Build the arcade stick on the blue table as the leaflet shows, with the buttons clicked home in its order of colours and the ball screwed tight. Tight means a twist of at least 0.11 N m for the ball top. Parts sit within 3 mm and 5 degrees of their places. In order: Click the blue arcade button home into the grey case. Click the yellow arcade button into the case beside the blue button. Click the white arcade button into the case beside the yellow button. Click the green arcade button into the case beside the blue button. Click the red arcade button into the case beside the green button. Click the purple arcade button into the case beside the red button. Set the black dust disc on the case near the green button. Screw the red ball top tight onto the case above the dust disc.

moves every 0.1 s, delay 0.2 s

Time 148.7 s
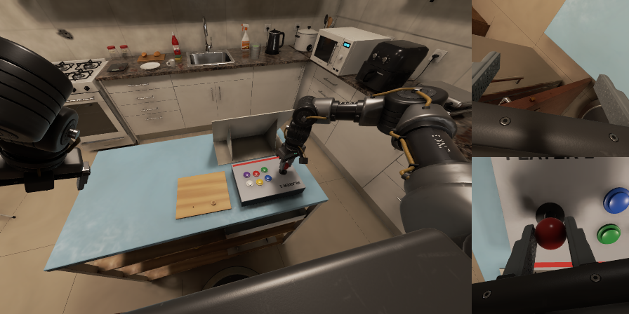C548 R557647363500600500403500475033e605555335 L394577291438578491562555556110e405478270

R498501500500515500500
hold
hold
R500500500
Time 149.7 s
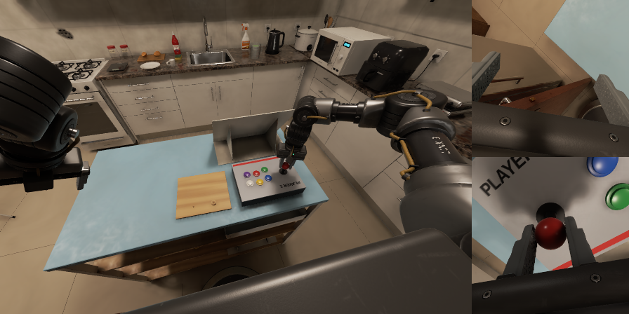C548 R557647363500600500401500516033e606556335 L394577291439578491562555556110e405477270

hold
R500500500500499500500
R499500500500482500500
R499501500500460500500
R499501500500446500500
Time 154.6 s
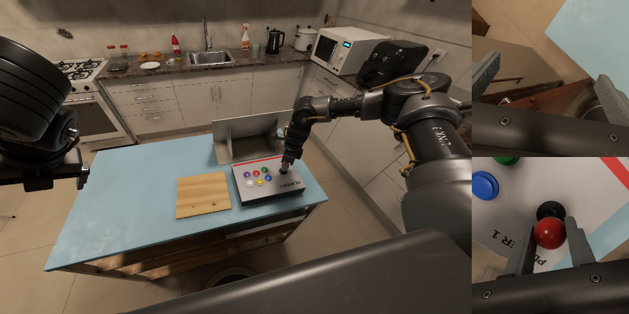C548 R557647363500600499557500582033e602549336 L394577291438578491562555556110e405477270

R498500500501555500500
R498500500501555500500
R498500500501556500500
R498500500500556500500e501505499
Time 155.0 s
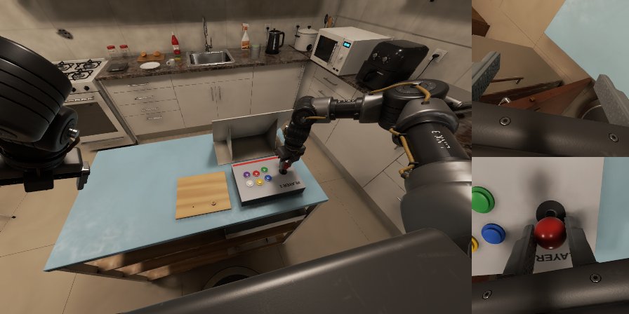C548 R557647363500600500598500517033e604553335 L394577291438578491562555556110e405477270

R498500500500556500500
R498500500500556500500e499502501
R498500500500556500500e499498500
R498500500500556500500
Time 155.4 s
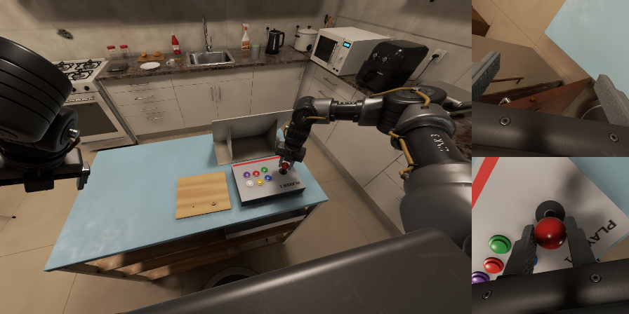C548 R557648363500600500582500442033e604555335 L394577291438578491562555556110e405478270

R498500500500555500500
R498500500500556500500e499500501
R498500500500556500500e498495501
R498500500501556500500
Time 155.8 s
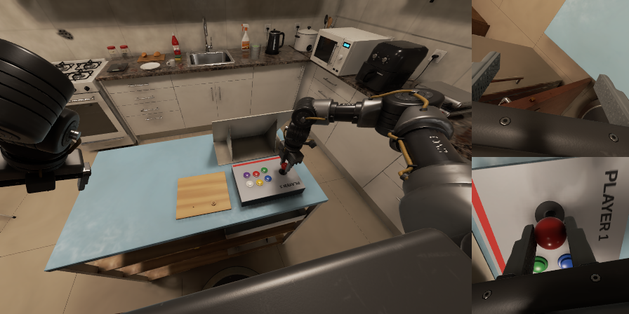C548 R557648363500600500517500401033e604556335 L394578291438578491562555556110e405478270

R498500500501555500500e501502499
R498500500501555501500e500497501
R498500500501556501500
R498500500501556500500
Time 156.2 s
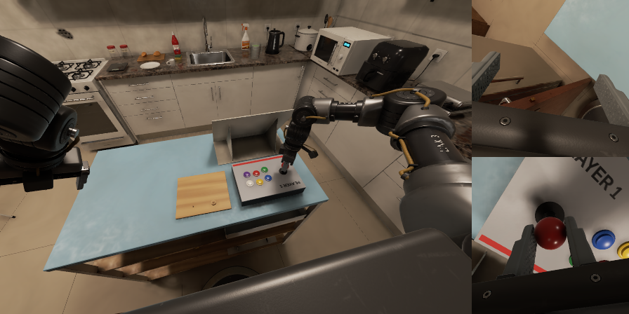C548 R557648363500600500442500419033e604554335 L394577291438578491562555556110e405477270

R498500500500556500500
R498500500500555500500e500507500
R498500500501554500500
R498500500501538500500
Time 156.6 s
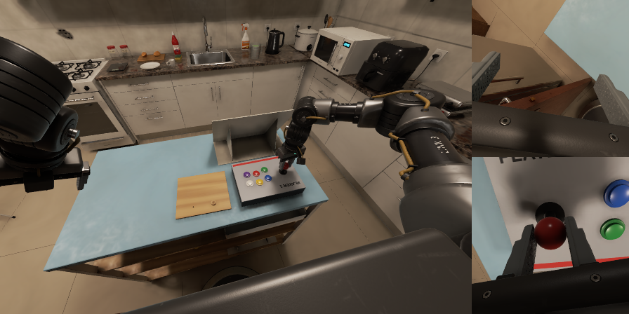C548 R557648363500600500401500484033e605557335 L394577291438578491562555556110e405478270

R498500500500517500500
hold
hold
R499500500500500500500
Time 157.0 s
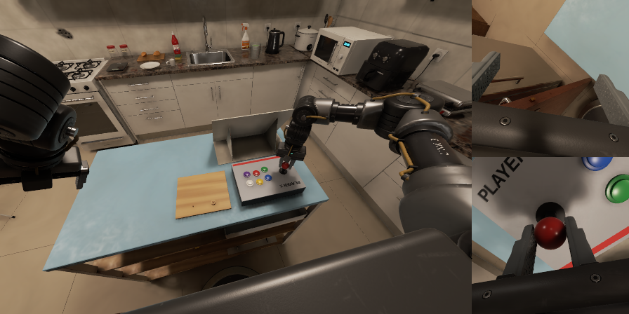C548 R557647363500600500404500528033e605558335 L394576291438578491562555556110e405477270

hold
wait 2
R499500500500499500510
hold
hold
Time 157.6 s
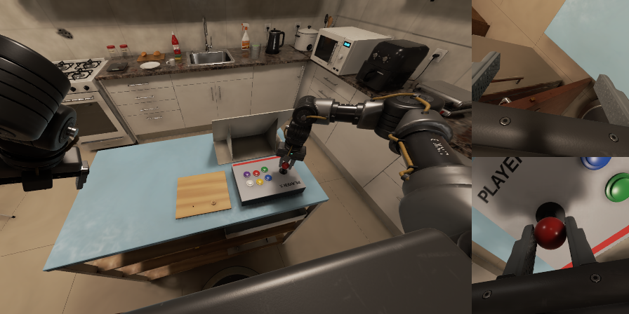C548 R557647363500600500404500528033e605558334 L394576291438578491562555556110e405477270

hold
hold
R500500500500486500500e497491502
R499500500500465500500 Le500500500
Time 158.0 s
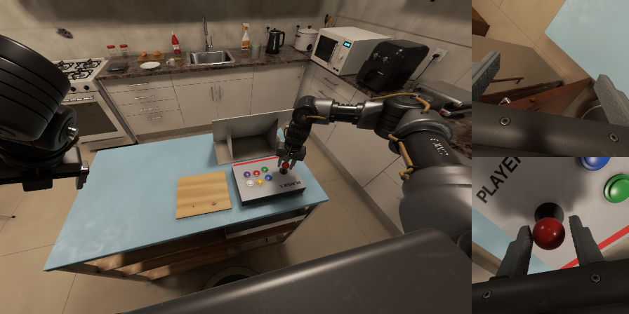C548 R557647363500600500404500527043e606558334 L394577291439578491562555556110e405477270

R499499500500450500500e497488503
R500501499500445500500
R500498501500444500500
R500500499500444500500e497491501
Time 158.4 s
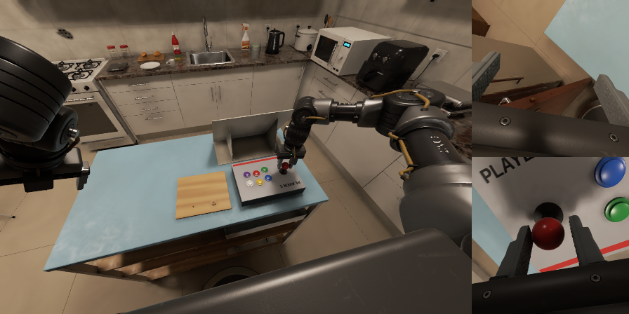C548 R557647363500600500402500478043e605553335 L394576291439578491562555556110e405477269

R500500500500444500500 Le500500500
R500500500500445499500
R500500500500445499500
R499498500500444500500
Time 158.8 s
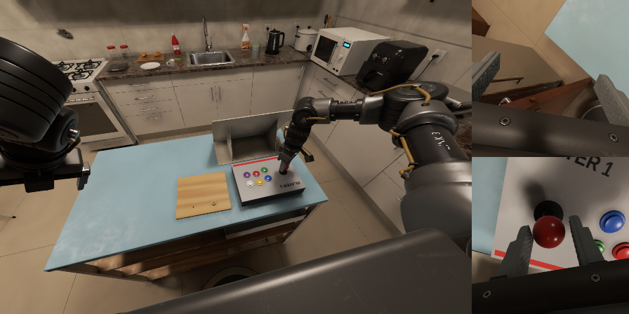C548 R557648363499600500447500415043e603551336 L394577291439578491562555556110e405478270

R500500499500445500500
R500500500500444500500
R501500500500445500500e497491501
R501500500500445499500
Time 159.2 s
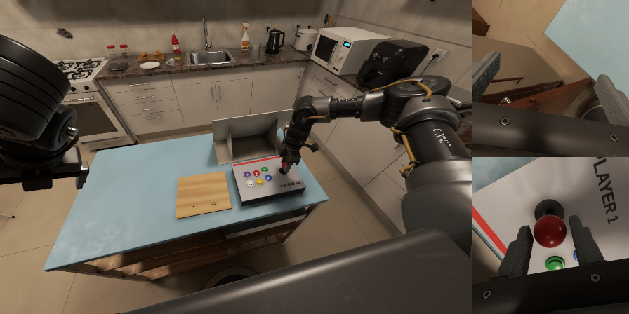C548 R557647363500600500523500403043e603548336 L394576291439578491562555556110e405477270

R500500500500444500500
R499500500500444500500
R500499500500444500500
R500499500500445500500
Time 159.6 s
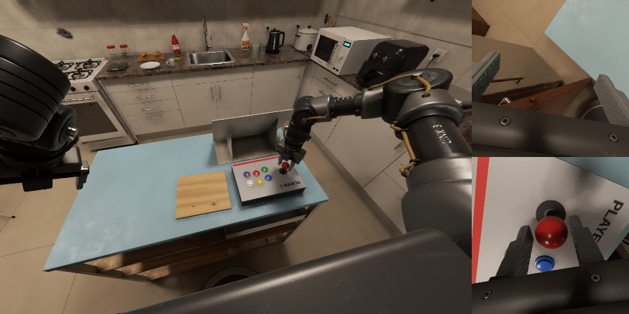C548 R557647363500600500585500448043e601545336 L394577291439578491562555556110e405477270

R500500500500446500500e497498501
R500500500500445500500e500501500
R500500500500445500500
R501500499500445500500e502502499
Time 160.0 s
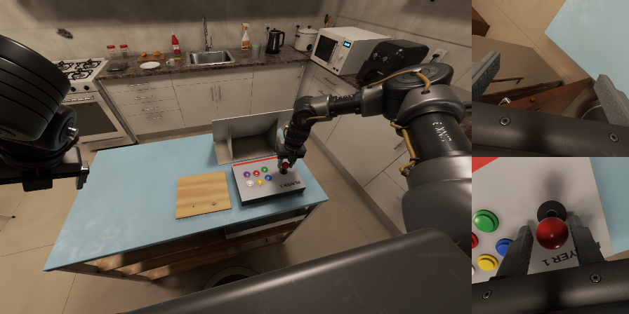C548 R557647363500600500597500523043e600544337 L394577291439578491562555556110e405477270

R500499500500445500500
R500500500500445500500
R500500500500444500500e501500500
R500500500500445499500
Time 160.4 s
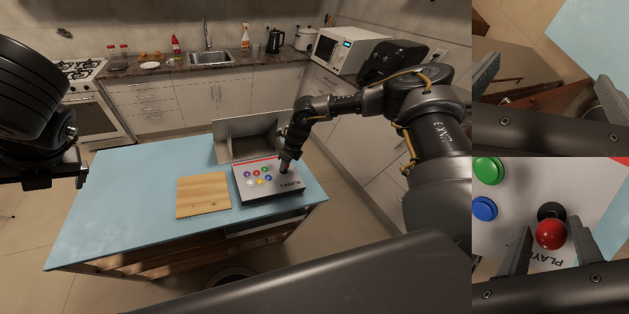C548 R557647363500600500552500585043e600543337 L394576291438578491562555556110e405477269

R500500500500445499500e498500501
R500500500500445500500e500503500
R500500499500444500500
R500500500500445500500
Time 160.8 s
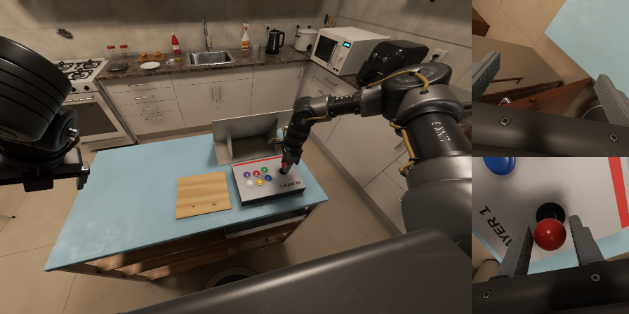C548 R557648363501600500477500597043e600544337 L394577291439578491562555556110e405477270

R500500500500458500500
R500500500500479500500
hold
R500499500500500500460
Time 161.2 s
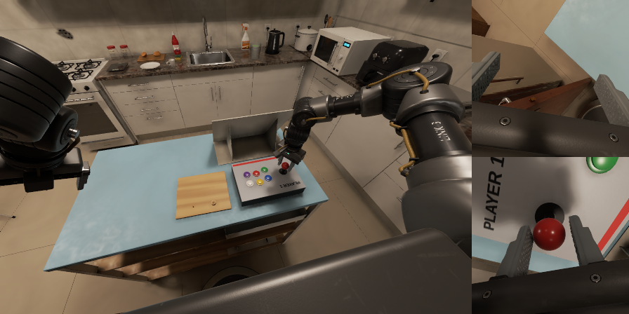C548 R557648363500600500422500562043e600543337 L394577291439578491562555556110e405477270

R500499500500500500460
R500499500500500500460
R500500500500500500460
hold
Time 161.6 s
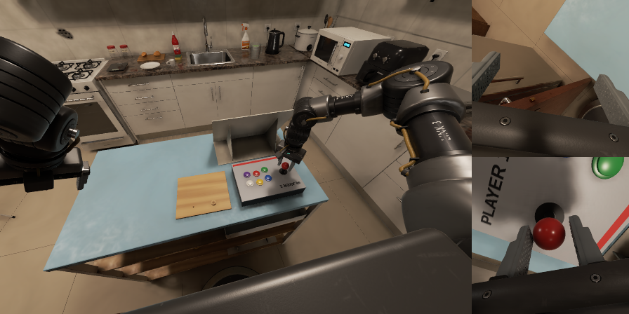C548 R557648363500600500421500561035e600543337 L394577291439578491562555556110e405477270

R499500500500514500500
R499500500500535500500
R499500500500550501500
R499500500500555501500
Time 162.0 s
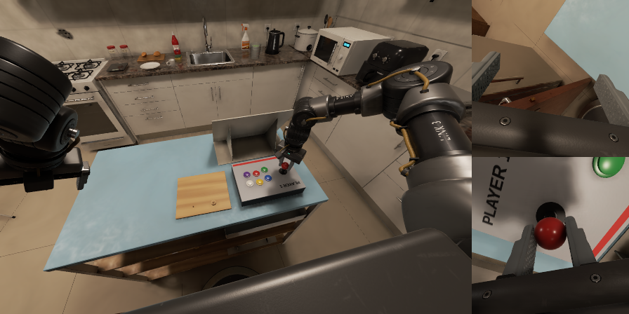C548 R557648363500600500429500571033e600544337 L394577291439578491562555556110e405477270

R499500500500556500500
R499500500500556500500
R498500500501556500500e504507499
R498500500501556500500
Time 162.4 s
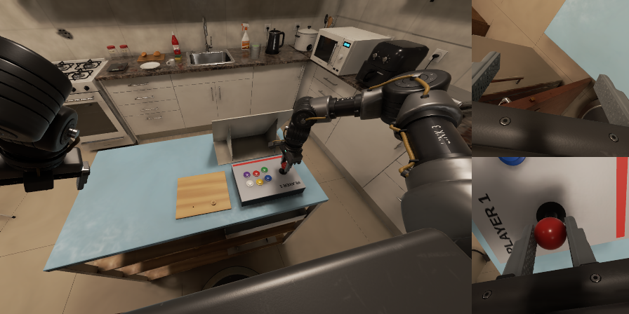C548 R557648363501600500498500600033e602548336 L394577291438578491562555556110e405477270

R498500500501555501500
R498500500501555501500
R498500500501555500500e502505500
R498500500500556500500
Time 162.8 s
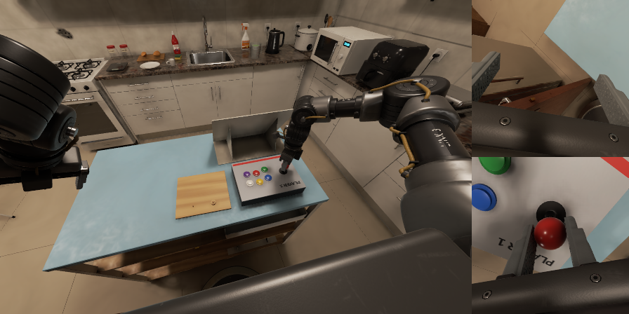C548 R557647363500600500570500571033e603551336 L394576291438578491562555556110e405477269

R498500500500555500500
R498500500501555500500
R498500500501555500500
R498500500500556500500e499501501
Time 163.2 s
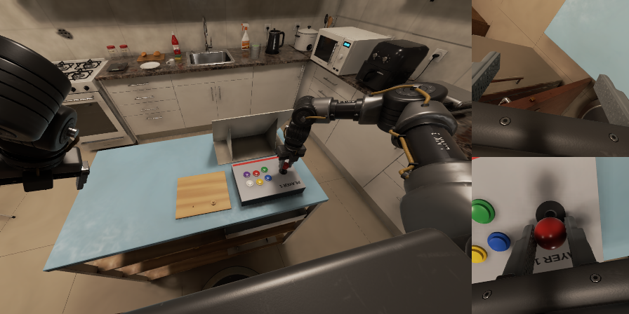C548 R557647363500600499600500501033e604554335 L394577291438578491562555556110e405477270

R498500500500556500500e498497501
R498500500500555500500
R498501500500555500500e500505500
R498501500500555500500e499498500
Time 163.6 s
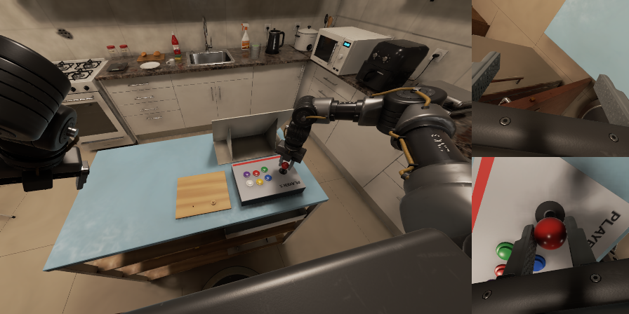C548 R557647364500600500571500430033e604555335 L394577291438578491562555556110e405477270

R498501500500555501500
R497501500500555500500e499500500
R497501500500555500500e498499501
R497501500501556501500e500496500
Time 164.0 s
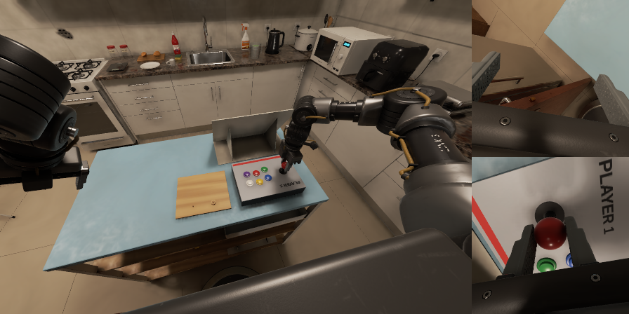C548 R557647363500600500491500400033e604555335 L394576291438578491562555556110e405477270

R497501500501556501500
R498501500501555500500
R498501500501555500500e499500501
R498501501501555500500
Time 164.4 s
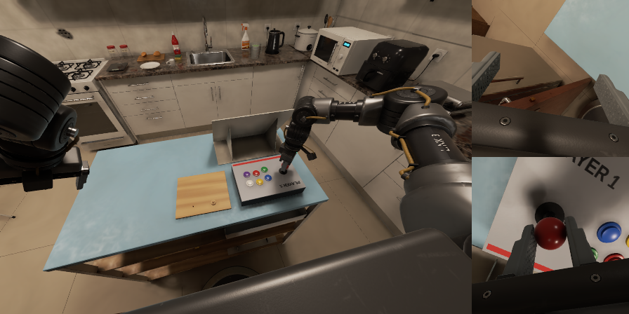C548 R557647363500600500430500429033e605555335 L394577291438578491562555556110e405477270

R498501501501556500500e499502501
R498501501501555500500
R498501501500542500500
R498501501500521500500
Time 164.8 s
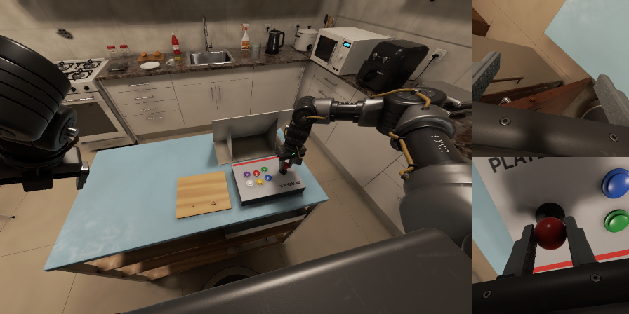C548 R557647363500600500400500499033e605555335 L394576291438578491562555556110e405477269

hold
hold
R499500500500500500500
hold
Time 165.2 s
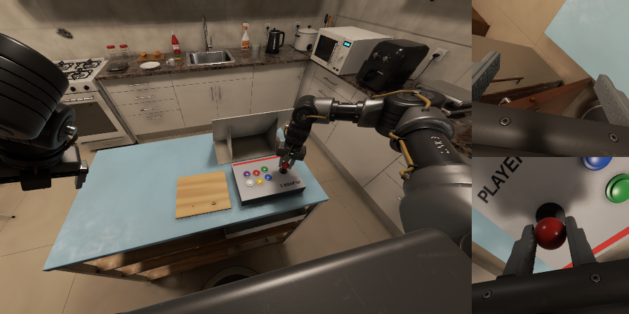C548 R557647363500600500404500528033e605556335 L394576291438578491562555556110e405477269

hold
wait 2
R500500500500500500500
hold
hold
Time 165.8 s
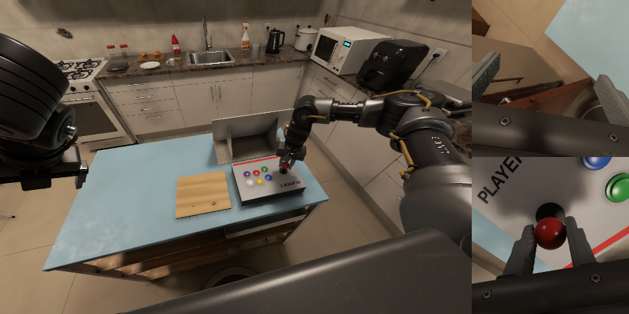C548 R557647363500600500404500529033e605556335 L394576291439578491562555556110e405477269

hold
R500500500500500500510
hold
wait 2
R499500500500492500500
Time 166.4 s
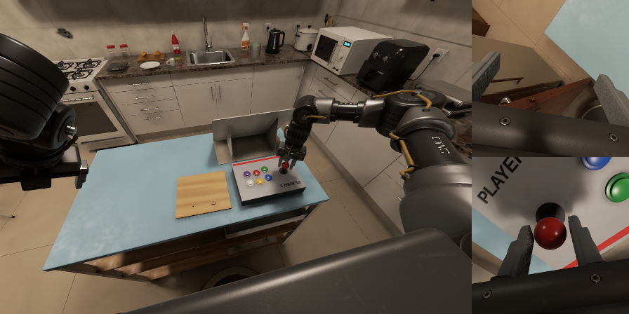C548 R557647363500600500404500529043e605556335 L394576291439578491562555556110e405477269

R499500500500472500500
R499500500500454500500
R499500500500447500500
R499500500500445500500e497491503
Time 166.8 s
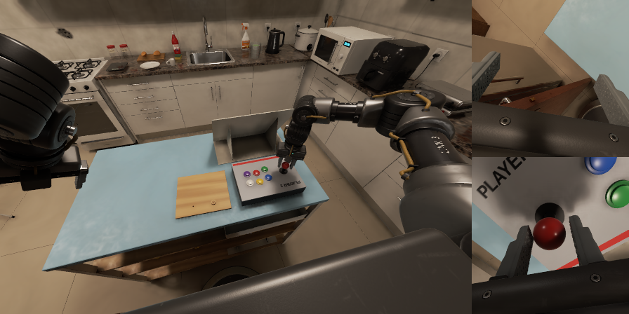C548 R557647363500600500400500504043e605555335 L394576291439578491562555556110e405477269

R500500500500444500500
R500500500500445500500
R500500500500444500500
R499500500500444500500e498490502
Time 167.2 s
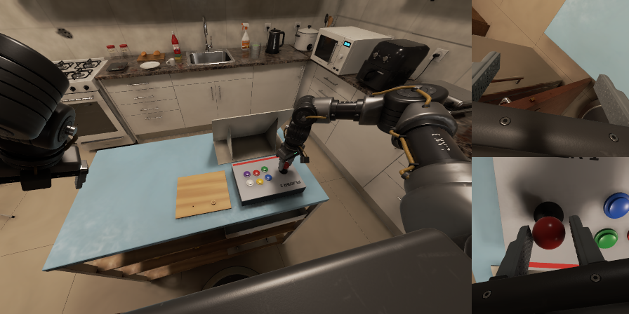C548 R557647363500600500426500433043e604552335 L394576291439578491562555556110e405477269

R500500499500445500500
R500499500500445500500
R500499500500445499500
R500499500500444500500e497491501
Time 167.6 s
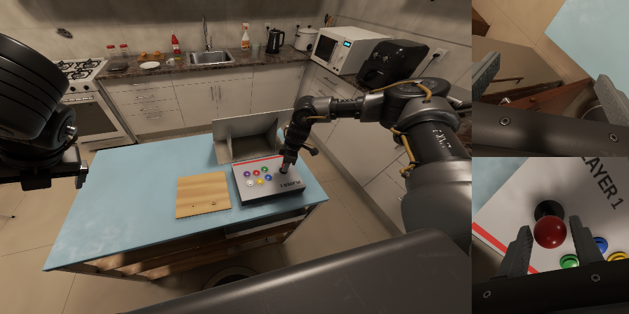C548 R557647363499600500496500400043e603549336 L394576291439578491562555556110e405477269

R500500499500444500500
R500500500500444500500
R500500500500445500500e494490502
R500500500500445500500
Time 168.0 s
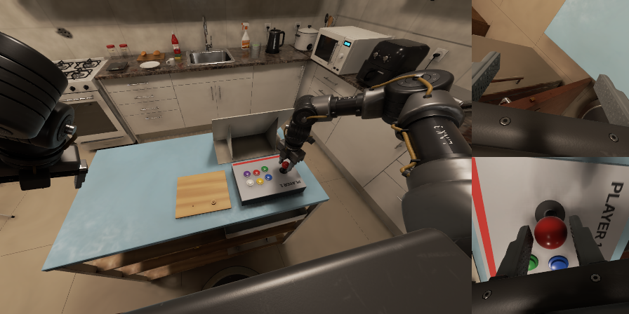C548 R557646363500600500568500427043e602545336 L394575291439578491562555556110e405476268

R501499500500444500500e500497500
R500500500500445500500
R500500500500445500500
R500500500500444500500e500502500
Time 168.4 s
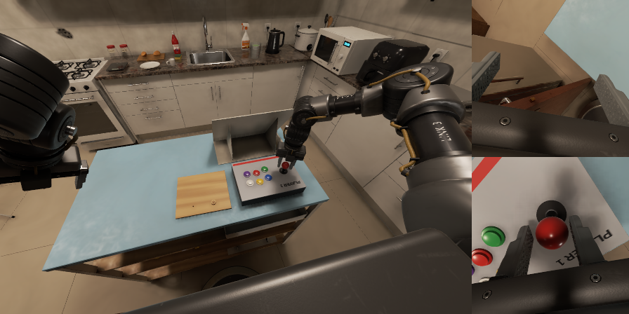C548 R557647363500600499600500496043e601544337 L394576291439578491562555556110e405477269

R500499500500445500500
R501500500500444500500
R500500500500445500500e500501500
R500500500500445500500
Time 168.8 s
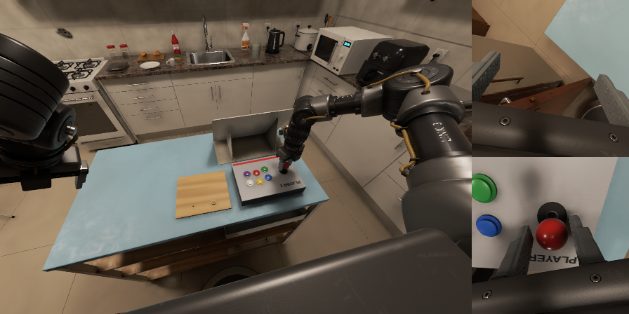C548 R557647363500600500573500568043e600543337 L394576291439578491562555556110e405477269

R500500500500444500500e500501500
R500500500500444500500e500501500
R500500499500444500500
R500500499500445500500
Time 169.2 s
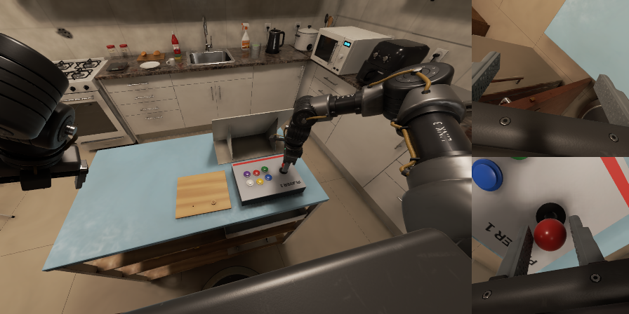C548 R557647363500600500494500600043e600544337 L394576291439578491562555556110e405477269

R500499500500445500500
R500499500500452500500
R500500500500471499500
R500500500500489500500
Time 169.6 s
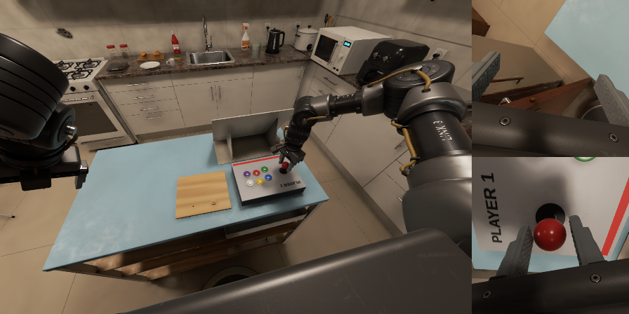C548 R557647363500600500432500574043e600542337 L394576291439578491562555556110e405477269

hold
R500500500500501500460
R500500500500501500460
R500500500500500500460
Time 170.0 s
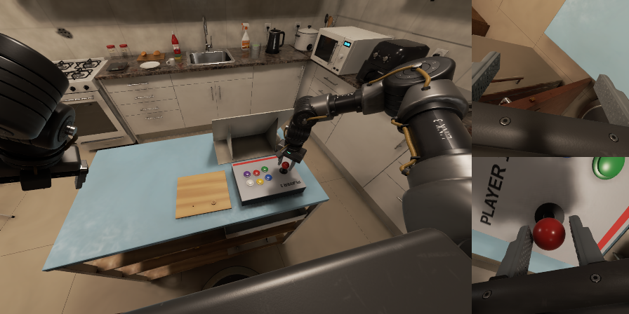C548 R557647363500600500421500561043e599541337 L394576291439578491562555556110e405477269

R500500500500500500463
hold
hold
R499500500500506500500
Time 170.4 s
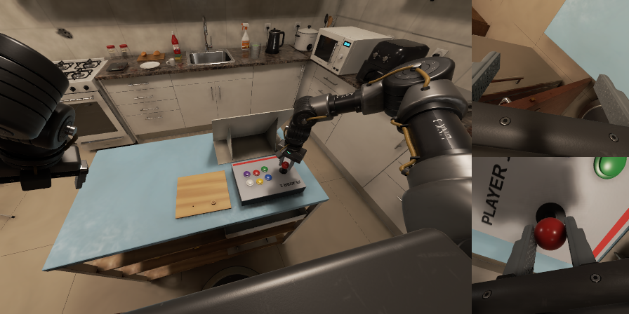C548 R557647363500600500421500561033e599541337 L394576291438578491562555556110e405477269

R499500500500526500500
R499500500500545500500
R499500500501555500500
R499500500501556500500e504507499
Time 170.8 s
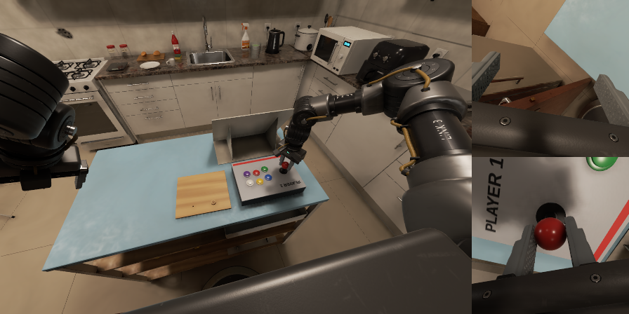C548 R557647363500600500445500583033e600543337 L394576291438578491562555556110e405477269

R499500500500556501500
R499500500501556501500
R499500500501556500500
R498500500501555500500
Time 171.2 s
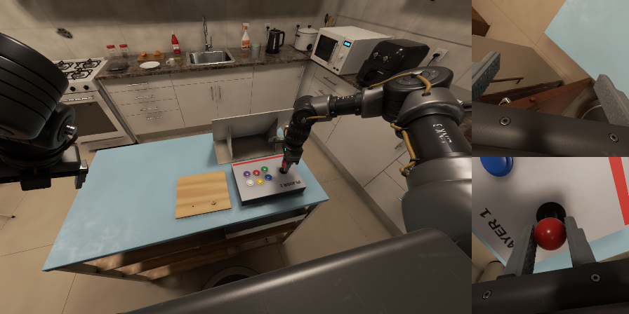C548 R557647363500600500521500598033e602546336 L394576291439578491562555556110e405477269

R498500500501555500500e503507499
R498500500501556500500 Le500500501
R498500500501556500500
R498500500501556500500
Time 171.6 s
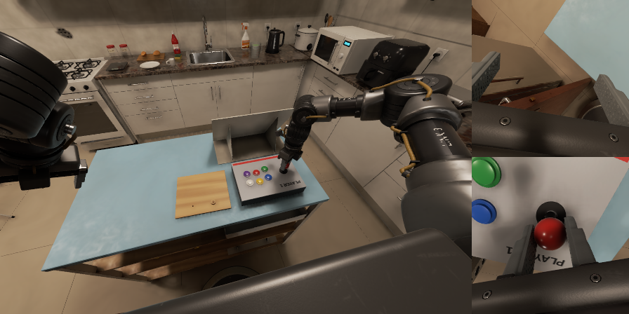C548 R557646363500600499583500555033e603549336 L394575291438578491562555556110e405476268

R498500500500555500500
R498500500500555500500
R498500500500556500500
R498500500500556500500e501505499
